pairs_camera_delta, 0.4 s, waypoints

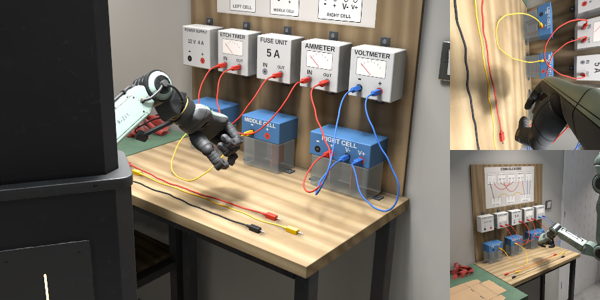R 16 38 1381, 61 79 -5, 36 -22 90, 9, tips 22 36 129, 23 76 131, 8 52 89, -14 49 80. Base. Camera 592, 0 -94 -33

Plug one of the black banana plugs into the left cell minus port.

position x=+37 y=+65 z=-76 rotation rx=+3.4 ry=+28.8 rz=+3.6 grip=+1 thumb thumb_x=+0 thumb_y=+0 thumb_z=+0 index index_x=+0 index_y=+0 index_z=+0 middle middle_x=+0 middle_y=+0 middle_z=+0 ring ring_x=+0 ring_y=+0 ring_z=+0 | base forward=+0 left=+0 turn_left=+0.0
